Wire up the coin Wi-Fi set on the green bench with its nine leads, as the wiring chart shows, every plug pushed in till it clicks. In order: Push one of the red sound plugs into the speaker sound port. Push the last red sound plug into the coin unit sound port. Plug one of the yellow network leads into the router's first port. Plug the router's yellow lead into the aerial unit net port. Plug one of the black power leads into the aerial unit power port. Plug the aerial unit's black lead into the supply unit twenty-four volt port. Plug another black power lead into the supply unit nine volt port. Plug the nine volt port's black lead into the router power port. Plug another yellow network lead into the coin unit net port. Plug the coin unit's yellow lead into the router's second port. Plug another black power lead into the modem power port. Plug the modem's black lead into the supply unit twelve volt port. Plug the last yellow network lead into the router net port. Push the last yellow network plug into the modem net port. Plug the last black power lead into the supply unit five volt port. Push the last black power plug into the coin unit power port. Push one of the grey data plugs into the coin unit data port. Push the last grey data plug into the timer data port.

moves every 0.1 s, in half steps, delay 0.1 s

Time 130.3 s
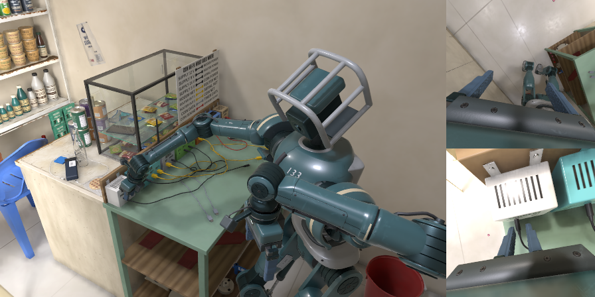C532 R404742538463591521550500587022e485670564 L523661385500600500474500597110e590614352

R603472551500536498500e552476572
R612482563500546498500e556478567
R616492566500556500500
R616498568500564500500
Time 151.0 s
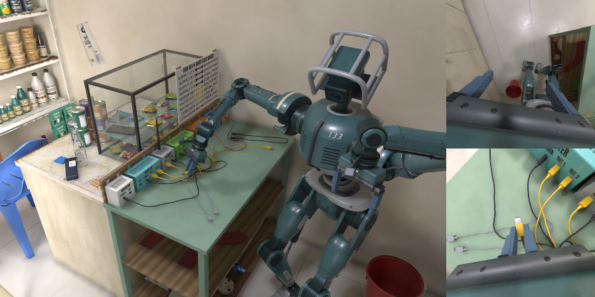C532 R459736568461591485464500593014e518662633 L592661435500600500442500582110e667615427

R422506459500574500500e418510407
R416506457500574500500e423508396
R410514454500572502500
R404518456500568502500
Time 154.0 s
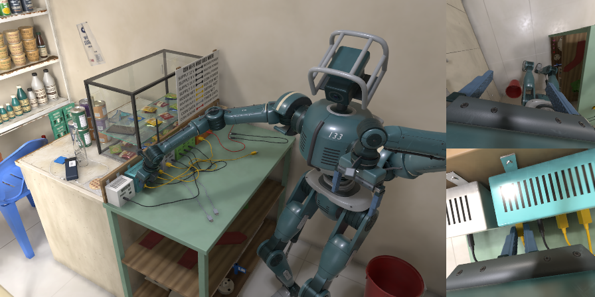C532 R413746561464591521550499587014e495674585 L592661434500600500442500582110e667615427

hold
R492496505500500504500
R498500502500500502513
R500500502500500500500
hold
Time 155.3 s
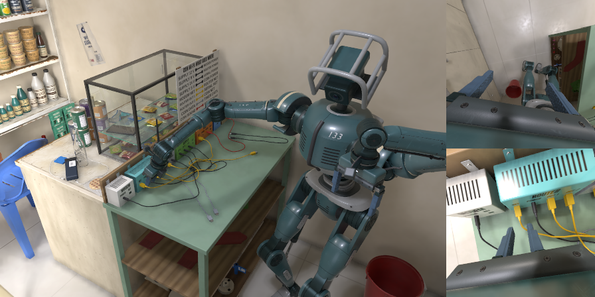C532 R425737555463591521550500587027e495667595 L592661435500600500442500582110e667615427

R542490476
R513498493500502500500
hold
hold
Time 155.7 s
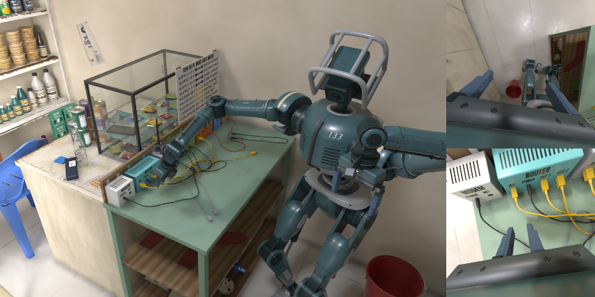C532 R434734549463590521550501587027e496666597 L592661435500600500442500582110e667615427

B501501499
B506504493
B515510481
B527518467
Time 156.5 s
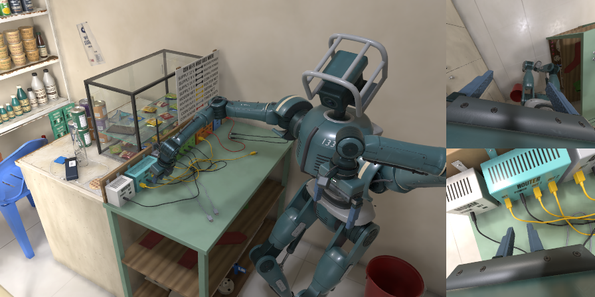C532 R430734557467590526563501578027e499666595 L569661420500600500455500590110e637615397

B545528444
B540526449
B533521459
B523515471
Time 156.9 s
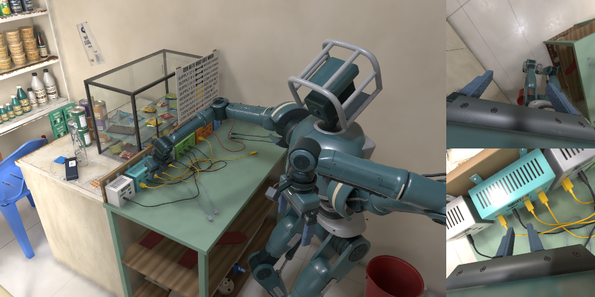C532 R427734566471591531575500567027e500666592 L541661408501600500470500596110e607615376

B512508485
R502498502
hold
hold
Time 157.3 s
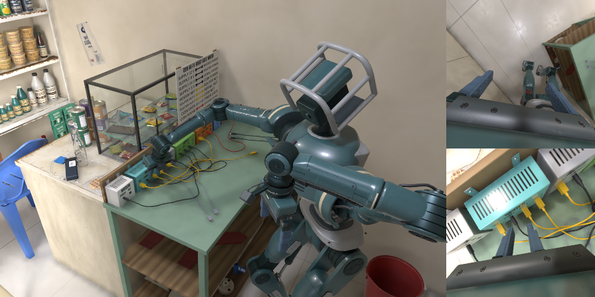C532 R426734568473591533577500564027e501666592 L534661406500600500474500597110e602615373

hold
hold
hold
R504500502
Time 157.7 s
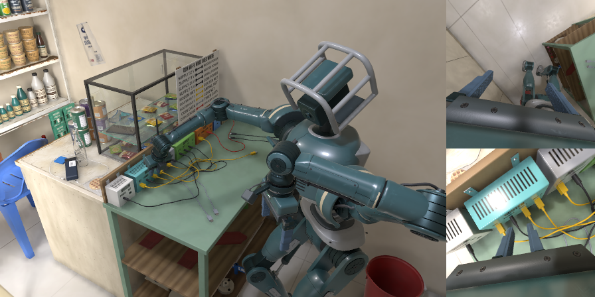C532 R426734568473591533577500564027e501666592 L535661406500600500474500597110e602615373

R523500514500506500500
R549500530500514500500
R574500544500522500500
R589500553500530500500
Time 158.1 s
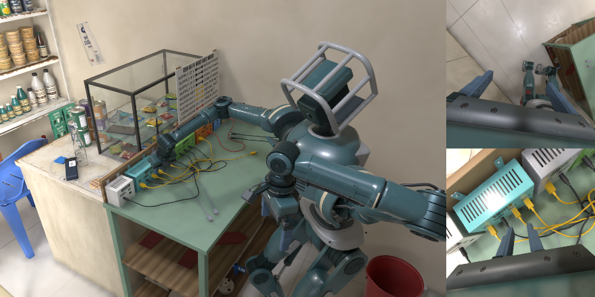C532 R433734572475591534581501558027e504666596 L534661406500600500474500597110e602615373

R601502560500538500500
R608502565500544500500
R612500567500550500500
R612500567500554498500
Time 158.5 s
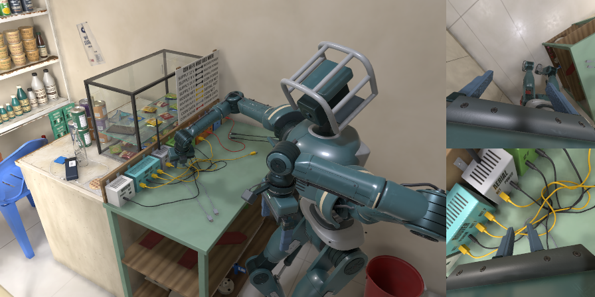C532 R459734587487590541596501528027e521664611 L534661406500600500474500597110e602615373

R610502567500558498500
R610502567500560498500
R612502567500560500500
R612500565500560500500
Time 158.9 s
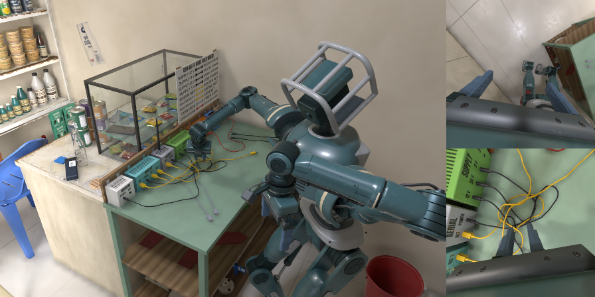C532 R482735601506591542599501485027e537662620 L534661406500600500474500597110e602615373

R612500567500560498500e592486524 Le500500500
R608500567500558498500
R606502569498556500500
R604502569500554500500
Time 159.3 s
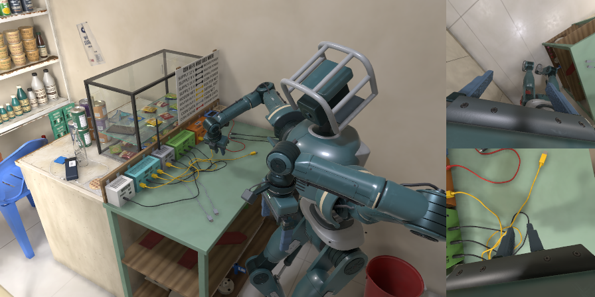C532 R506735616523591535583501444027e558658624 L534661406500600500474500597110e602615373

R602502569500550498500e596486500
R601504572500544498500
R594510568500538500500
R586514561500530500500
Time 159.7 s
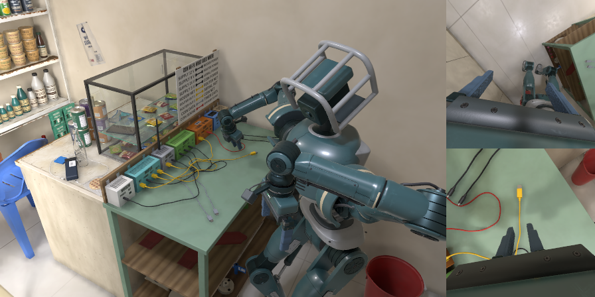C532 R528736630533591525560500420027e577655623 L535661406500600500474500597110e602614373

R566518548500518500500
R549520538500510500500e531500491
R528512522
R513506509
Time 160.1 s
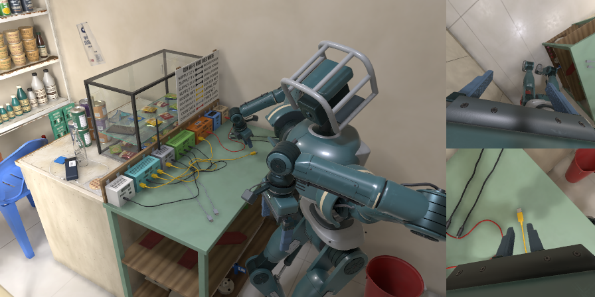C532 R539740639535591521551500414027e585654620 L534661406500600500474500597110e602615373

hold
hold
hold
R508516505500502498500
R517532511500506498500
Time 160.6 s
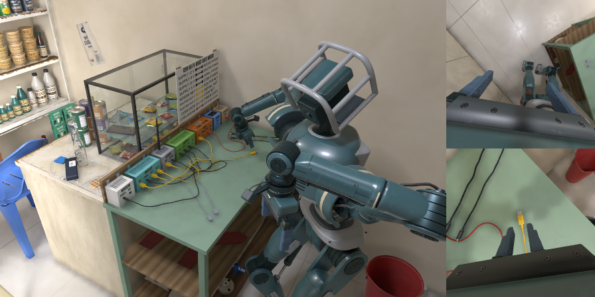C532 R540740639535591521552500414027e586654620 L534661406500600500474500597110e602614373

R519542512502506500500
R517546511500506500500
R513544507
R506536503e492514503
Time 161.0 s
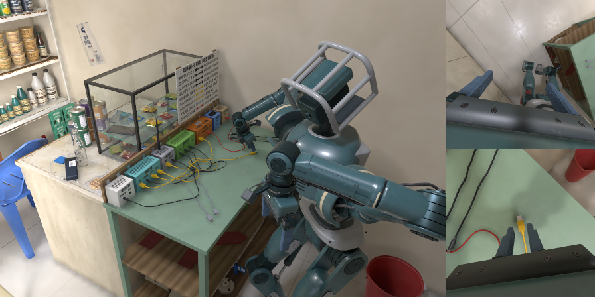C532 R543748641537591520548500412027e583655621 L535661406500600500474500597110e602614373

R502526502
R500518500500500500473
R500510500
hold
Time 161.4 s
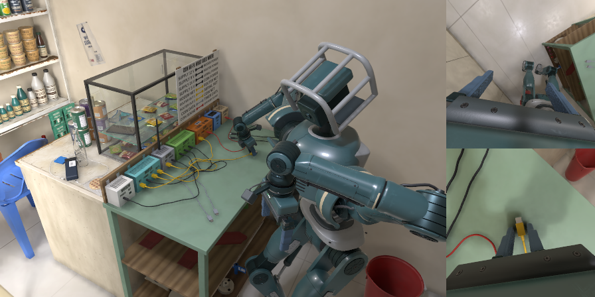C532 R544755642537591520548499412026e581657622 L534661406500600500474500597110e602615373

hold
hold
hold
R500504498500500500500
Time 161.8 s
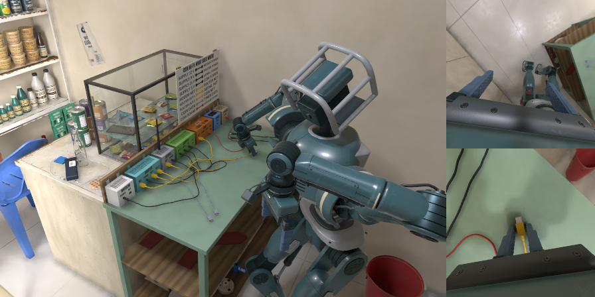C532 R544755642537591520548500412020e581657622 L535661406500600500474500597110e602615373

hold
hold
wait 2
R497476494
R489450489498498500500
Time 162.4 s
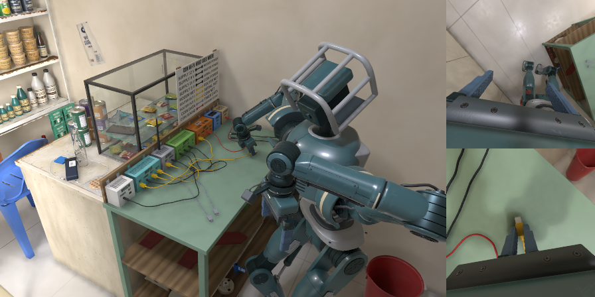C532 R544754642537591520548500412014e582657622 L534661406500600500474500597110e602615373

R472432474500490500500
R450430458500480500500
R429442442500470498500e474502506
R414460429500464498500
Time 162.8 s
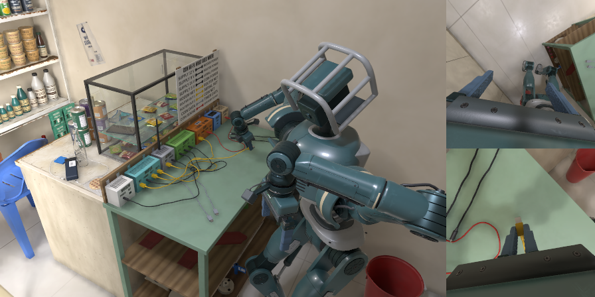C532 R536740635534591524556500417014e582654621 L535661406500600500474500597110e602615374

R407476424500460500500
R407486422500458500500
R405494420500452500500
R405498420500450500500
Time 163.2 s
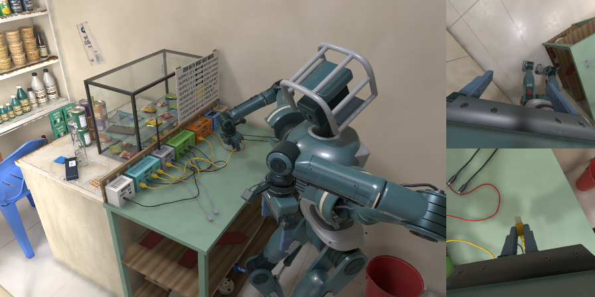C532 R519736621528591532576500435014e569656624 L534661406500600500474500597110e602615374

R403500418500448500500
R401502418500446500500
R405502420498444500500
R405500418498444500500e407514472
